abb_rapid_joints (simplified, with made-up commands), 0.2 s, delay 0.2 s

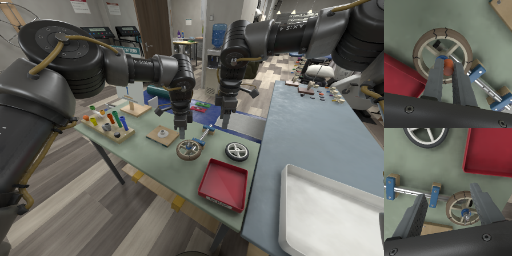R joints 128 13 -121 87 -72 38 77, 560 -160 238, 0 0 -100, -99 13 0, 60. L joints 118 -4 -118 76 -68 34 76, 563 14 166, 0 0 -100, 100 -6 0, 14. Torso joints 664. Base. Head -3 39. Camera 135 -7 552, 78 -4 -63, -5 -100 0
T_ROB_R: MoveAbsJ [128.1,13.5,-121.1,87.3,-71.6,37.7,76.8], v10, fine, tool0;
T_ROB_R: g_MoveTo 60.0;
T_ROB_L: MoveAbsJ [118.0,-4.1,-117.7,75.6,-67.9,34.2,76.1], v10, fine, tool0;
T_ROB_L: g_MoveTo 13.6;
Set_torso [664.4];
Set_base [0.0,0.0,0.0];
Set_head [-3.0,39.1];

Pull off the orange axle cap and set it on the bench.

T_ROB_R: MoveAbsJ [119.4,5.0,-115.3,83.6,-71.0,31.4,100.1], v300, fine, tool0;
T_ROB_R: g_MoveTo 35.1;
T_ROB_L: MoveAbsJ [116.4,6.9,-125.2,82.5,-61.6,30.1,60.7], v300, fine, tool0;
T_ROB_L: g_MoveTo 0.4;
